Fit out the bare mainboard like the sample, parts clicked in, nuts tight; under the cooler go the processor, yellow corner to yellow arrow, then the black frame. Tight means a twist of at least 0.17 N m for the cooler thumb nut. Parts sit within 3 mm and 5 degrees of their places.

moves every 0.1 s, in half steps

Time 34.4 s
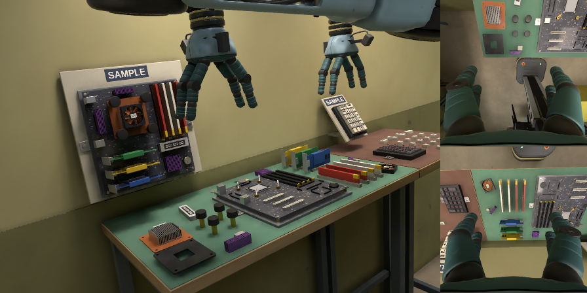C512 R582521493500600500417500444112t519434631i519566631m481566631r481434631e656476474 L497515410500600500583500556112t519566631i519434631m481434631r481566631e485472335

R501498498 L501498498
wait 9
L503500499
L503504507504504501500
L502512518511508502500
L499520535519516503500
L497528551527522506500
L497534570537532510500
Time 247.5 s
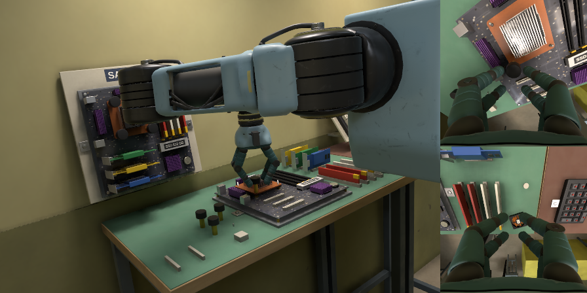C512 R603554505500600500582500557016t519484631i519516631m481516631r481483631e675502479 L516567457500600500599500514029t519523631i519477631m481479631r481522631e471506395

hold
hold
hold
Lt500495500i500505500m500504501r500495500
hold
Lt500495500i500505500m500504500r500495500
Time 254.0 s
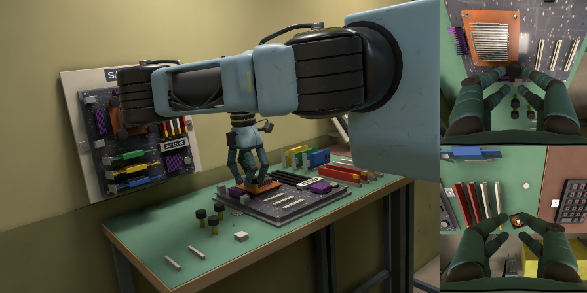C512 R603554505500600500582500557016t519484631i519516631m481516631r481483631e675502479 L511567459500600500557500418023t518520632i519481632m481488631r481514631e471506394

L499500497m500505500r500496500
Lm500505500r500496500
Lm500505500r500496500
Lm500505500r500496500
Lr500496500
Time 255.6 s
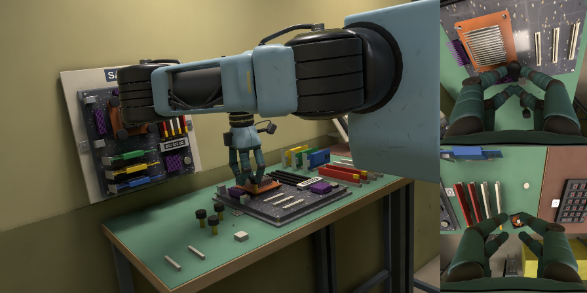C512 R603554505500600500582500557016t519484631i519516631m481516631r481483631e674502479 L510567460500600500538500408017t519517630i519484631m481497630r481506630e471505394

hold
hold
Lt499473486i500541472m500536469r500464471
Lt500490496i500516493m500515492r500486492
Lt500501500i500499500m500499500r500501500
Lt500503500i500497500m500497500r500503500
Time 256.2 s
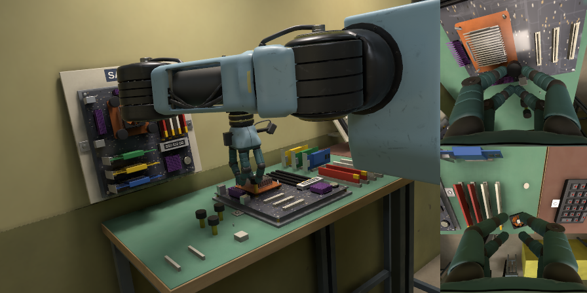C512 R603554505500600500582500557016t519484631i519516631m481516631r481483631e674502479 L510567460500600500537500407021t520519630i519482631m481495631r481508630e471505394

Lt500504500i500495500m500495500r500504500
L501498498t499509500i500491500m500482500r500514500
Lt499510501i500493500r500514501
Lt499504501i500497500r500512501
Lt500497500m500493500
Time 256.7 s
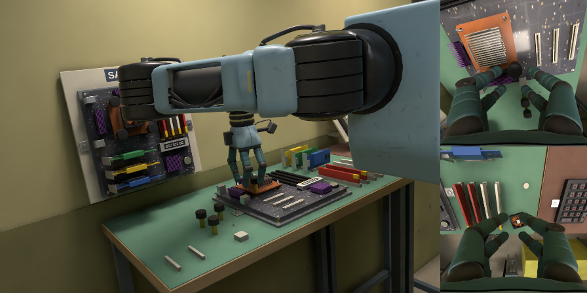C512 R603554505500600500582500557016t519484631i519516631m481516631r481483631e675502479 L510567460500600500537500407038t519529631i519475631m481478631r481522631e471505395

L499492497
L499486497500498500500t500497500r500502500
L497476493500492500500
L496470492500480500500m500499500
L490468486500462500500
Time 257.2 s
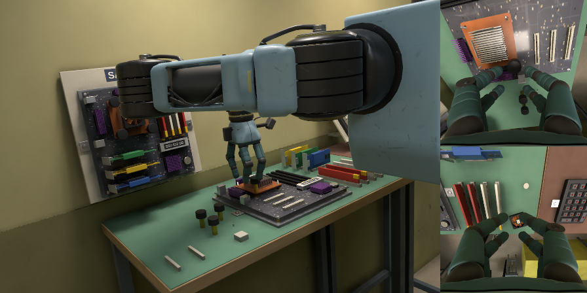C512 R603554505500600500582500557016t519484631i519516631m481516631r481483631e675502479 L510563460500600500543500409034t519525631i519475631m481476631r481524631e471504394

L486472481500442500500
L481482475500420500500
L479492471500404500500
L476502469500392500500
L475508466500388500500
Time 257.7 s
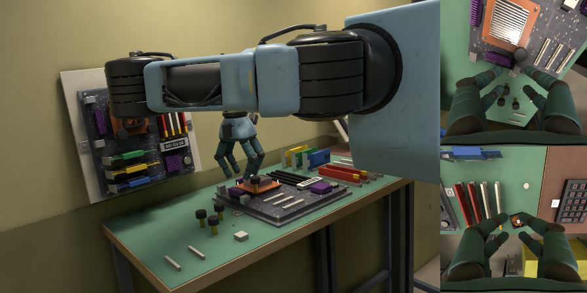C512 R603554505500600500582500557016t519484631i519516631m481516631r481483631e675502479 L506561455500600500585500448034t519525631i519475631m481475631r481525631e468502389

L475512466500386500500
L475512466500384500500
L475514466500384500500
L475514466500384500500
L475516466500384500500e489502466
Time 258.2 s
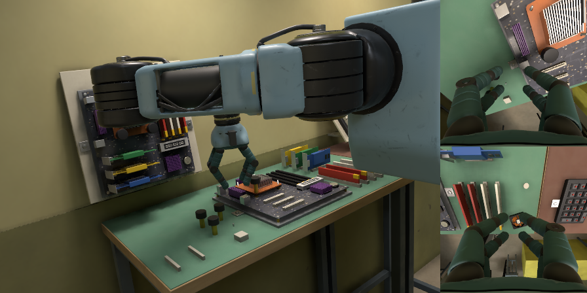C512 R603554505500600500582500557016t519484631i519516631m481516631r481483631e675502479 L501563449500600500597500524033t519525631i519475631m481475631r481525631e465504382

L474516467500384500500e491500467
L476518469498388499500
L477518470498396499500
L482518473498410499500
L486518478500428500500
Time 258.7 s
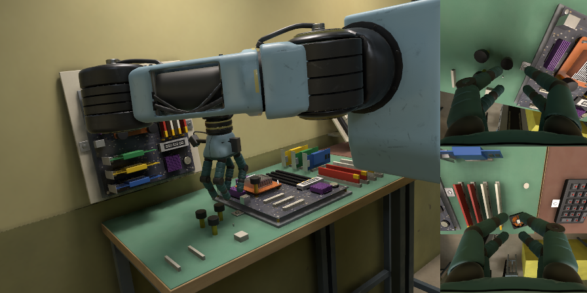C512 R603554505500600500582500557016t519484631i519516631m481516631r481483631e675502479 L497567443501600500558499582033t519525631i519475631m481475631r481525631e464505375

L491514484500452500500
L494512491499472502500
L497506493499486502500
hold
L499500497
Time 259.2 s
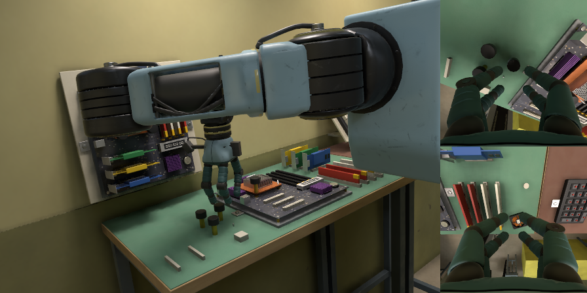C512 R603554505500600500582500557016t519484631i519516631m481516631r481483631e674502479 L496569442500600500543500590033t519525631i519475631m481475631r481525631e463506373

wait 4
L501502498t500501500i500499500m500499500r500501500
L501506498
L499514497
L499522497
L499526497
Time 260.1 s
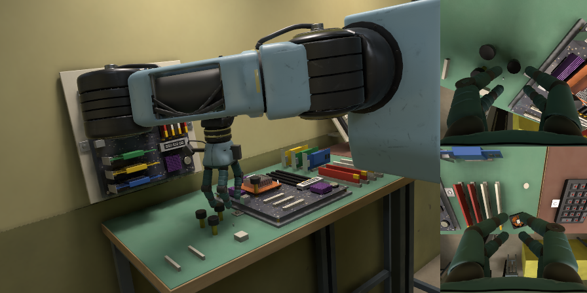C512 R603554505500600500582500557016t519484631i519516631m481516631r481483631e675502479 L496571442500600500543500590035t519525631i519474631m481475631r481525631e463507373

L501526498
L501520498
L501514498
hold
hold
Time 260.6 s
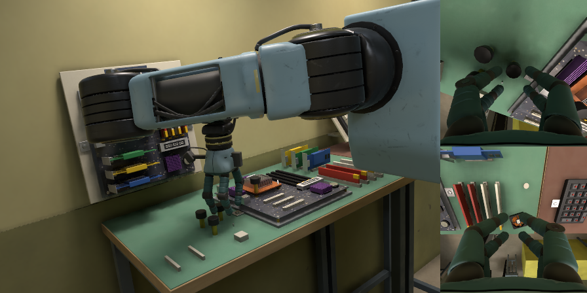C512 R603554505500600500582500557016t519484631i519516631m481516631r481483631e675502479 L496575442500600500543500590035t519525631i519474631m481475631r481525631e464508373

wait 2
Lt500489500i500511500m500511500r500489500
Lt500496499i500506499m500505499r500494499
Lt500496500i500504500m500503500r500496500
Lt500498500i500502500m500505500r500495500
Lt500501500i500499500m500504500
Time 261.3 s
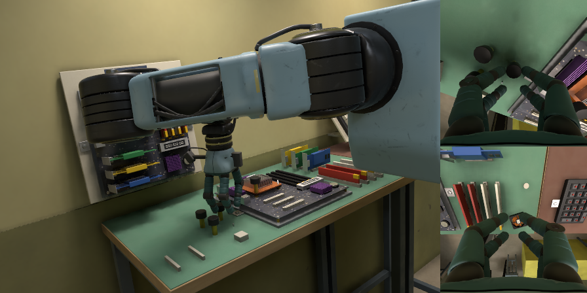C512 R603554505500600500582500557016t519484631i519516631m481516631r481483631e675502479 L496575442500600500543500590024t519520631i519480631m481481631r481519631e464508373

Lt500501500m500504500
Lt500496498i500506498m500504498r500495498
Lt500489497i500516495m500512495r500488495
Lt500484494i500523491m500519491r500481490
Li500522491r500483492
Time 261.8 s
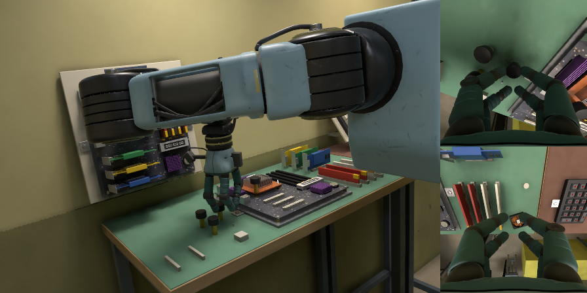C512 R603554505500600500582500557016t519484631i519516631m481516631r481483631e675502479 L496575442500600500543500590019t519517630i519482630m481493627r481506627e464508373

L499496497t500485495i500523491m500511495
L499492497r500490495
L499482497
L501470498i500523490
L502460501501494498500
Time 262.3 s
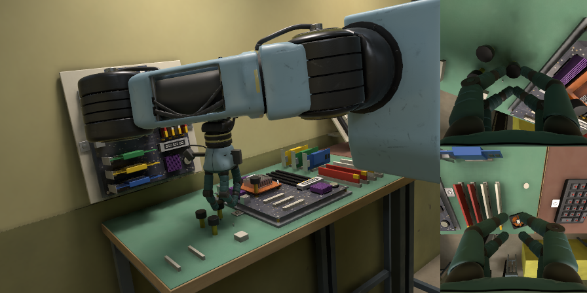C512 R603554505500600500582500557016t519484631i519516631m481516631r481483631e675502479 L496573442500600500543500590019t519517630i519482631m481494627r481505627e463507373

L507454505500486500500
L514452512500470500500
L523454523500450500500
L533458533500428500500e509484547
L541464543500410500500e515480556
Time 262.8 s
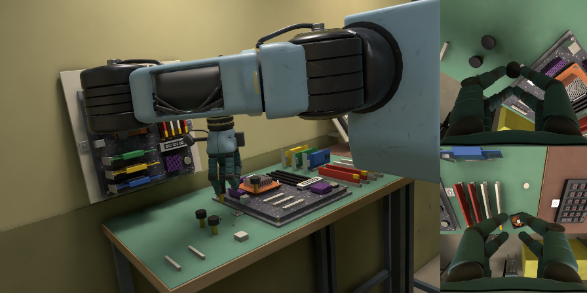C512 R603554505500600500582500557016t519484631i519516631m481516631r481483631e674502479 L498564445500600500521500598019t519517630i519482631m481494627r481505627e464505377

L547466547500398500500
L550468551500392500500
L550468551501388498500
L551468552501386498500
L551470552501384498500
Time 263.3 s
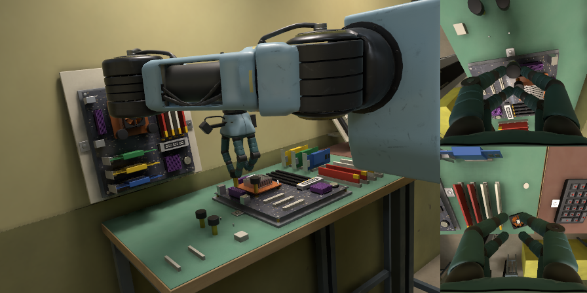C512 R603554505500600500582500557016t519484631i519516631m481516631r481483631e674502479 L508558455500600500451500587019t519517630i519482631m481494627r481505627e468501389

L552474551500384500500
L551482552500384500500
L551490552500384500500
L551500552500386500500
L550510551500386500500
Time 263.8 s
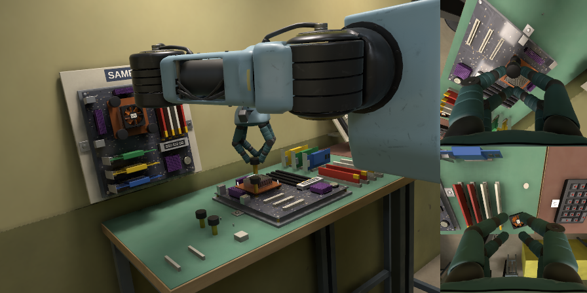C512 R603554505500600500582500557016t519484631i519516631m481516631r481483631e675502479 L518555466500600499404500526019t519517630i519482631m481494627r481505627e476500402

L547520547502392501500
L545528543503398499500
L538532536503414499500
L529532528503434499500e530510530
L519526518501456498500e519508518
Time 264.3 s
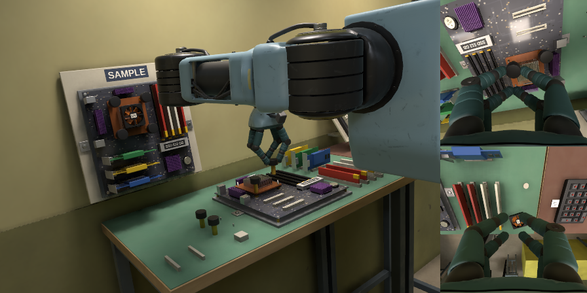C512 R603554505500600500582500557016t519484631i519516631m481516631r481483631e675502479 L527560475500600500408500462019t519517630i519482631m481494627r481505627e484502411

L509518508500474500500e512506511
L503512502e505504503
hold
hold
hold
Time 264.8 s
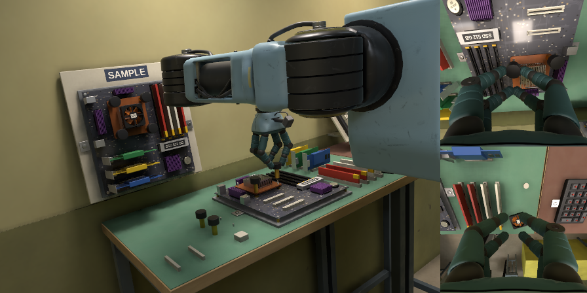C512 R603554505500600500582500557016t519484631i519516631m481516631r481483631e675501479 L528563476500600500413500452019t519517630i519482631m481494627r481505627e486502413

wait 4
L499500497
L499502497
L499506497
L501510496503500499500
L501514496
L501518496
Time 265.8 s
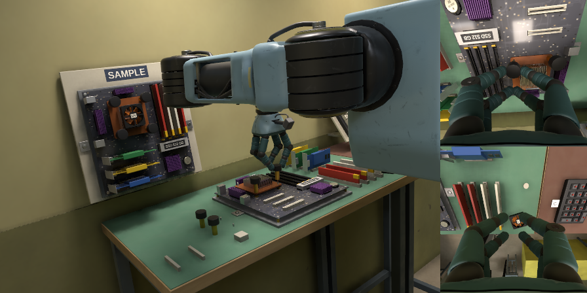C512 R603554505500600500582500557016t519484631i519516631m481516631r481483631e675501479 L528564476500600500412500452019t519517630i519482631m481494627r481505627e485503412

L499518497500500500500
L499514497
L499508497
hold
hold
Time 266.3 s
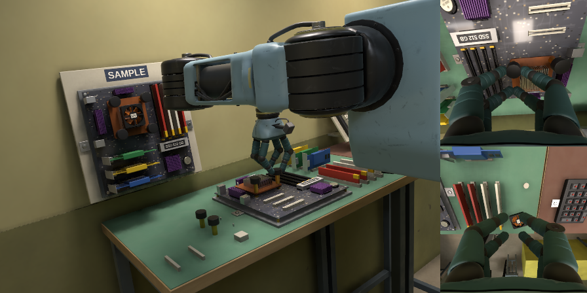C512 R603554505500600500582500557016t519484631i519516631m481516631r481483631e675501479 L528566476500600500412500452019t519517631i519483631m481494627r481505627e486504413

L507502500500548500500t500483493i500527487m500514493r500486493
L515502503502598501500t500477489i500535479m500522486r500479486
L522502500502640501500i500536478r500478485
L526502498502656501500t500476488m500523485r500477485
L526502491500660500500i500536478
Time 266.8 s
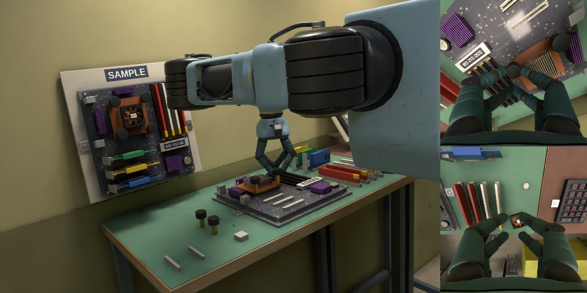C512 R603554505500600500582500557016t519484631i519516631m481516631r481483631e674501479 L531566477500600500400500509018t519517630i519483630m481495627r481505627e487504414

L524500487500662500500
L521500480500662500500t500475488i500537477m500523484r500476484
L518500478502664501500
L513500475502664501500
L508500471502664501500
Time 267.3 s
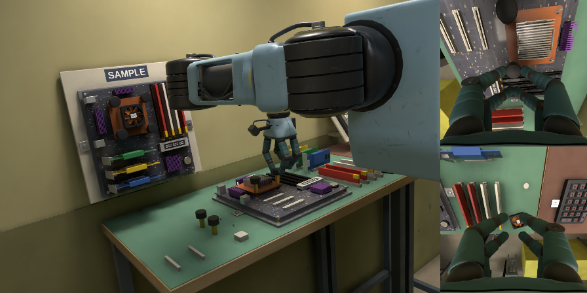C512 R603554505500600500582500557016t519484631i519516631m481516631r481483631e675501479 L535567474500600500463500593018t519517630i519483631m481495627r481505627e487504414

L500500471500662500500
L495500472500662500500
L489500473500662500500
L485500475500662500500t499476489i500536478m500523485r500477485
L480500479500660500500
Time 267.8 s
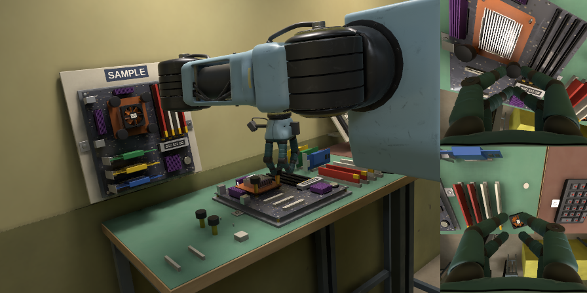C512 R603554505500600500582500557016t519484631i519516631m481516631r481483631e675501479 L534567469500600500566500575018t519517630i519483631m481495627r481505627e484504411

L477500484500660500500
L475500490500660500500
L475500495500662500500
L474500499500662500500
L475500505500662500500t500477489i500536479m500522486r500478485
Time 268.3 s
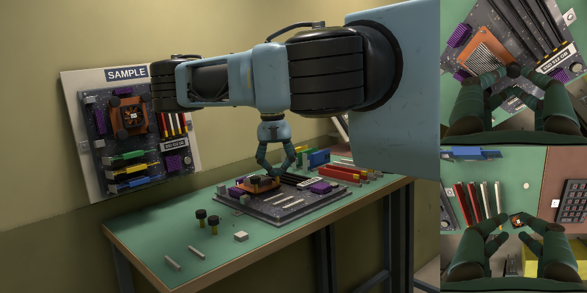C512 R603554505500600500582500557016t519484631i519516631m481516631r481483631e675501479 L529567468500600500597500475018t518517630i519483631m481495627r481505627e481504408

L478500511502662501500
L481498516502662501500
L486498520502662501500
L491498520500662500500
L497498522500662500500
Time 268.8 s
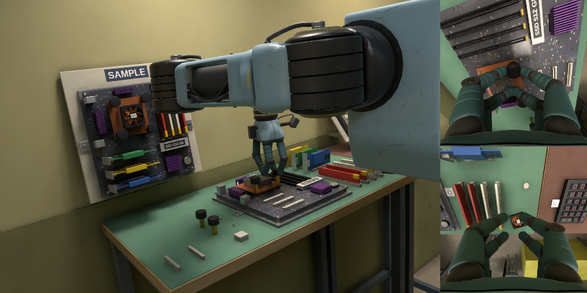C512 R603554505500600500582500557016t519484631i519516631m481516631r481483631e675501479 L526567471500600500522500402018t519517630i519483631m481495627r481505627e481505409

L501498523502654501500
L503498517502612501500
L502498508502564501500
hold
hold
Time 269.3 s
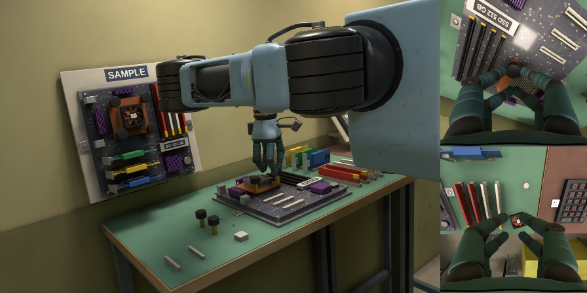C512 R603554505500600500582500557016t519484631i519516631m481516631r481483631e675501479 L526567474500600500453500412018t519517630i519483631m481495627r481505627e483505411

hold
hold
L499498497500498500500t500488496i500520492m500512494r500488494
L498498496500488500500t499500500i500501500m500499500r500499500
L497498491500448500500t500502500i500498500m500498500r500502500
L495500482500402500500t500504500i500496500m500496500r500504500e490494490
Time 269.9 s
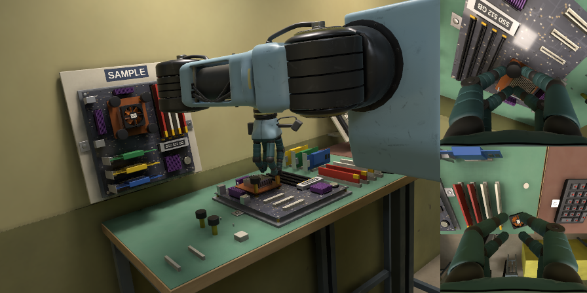C512 R603554505500600500582500557016t519484631i519516631m481516631r481483631e674501479 L526566474500600500459500409022t518519631i519481631m481492627r481506628e483505410

L497500476500366500500t500505500i500495500m500491501r500510501e486492488
L502500472501346498500t500505500i500495500m500489503r500512503
L508498471501338498500t500502500i500498500m500489503r500512503
L512500472499336497500m500492502r500509502
L516500477498336499500t500499500m500495501r500506501
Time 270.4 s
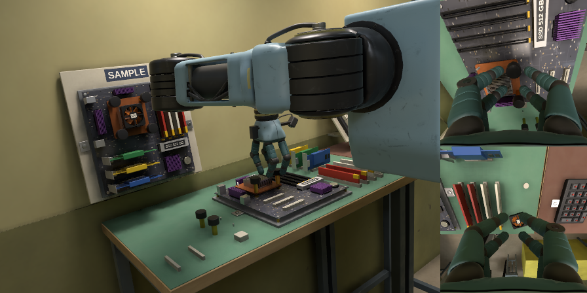C512 R603554505500600500582500557016t519484631i519516631m481516631r481483631e675502479 L527566470500600501554501416031t518524631i519477631m481480630r481519630e481504408

L520500482498336499500m500497501
L524500487500334500500m500498501
L526498491500334500500
L527498497500334500500
L525498503501336498500
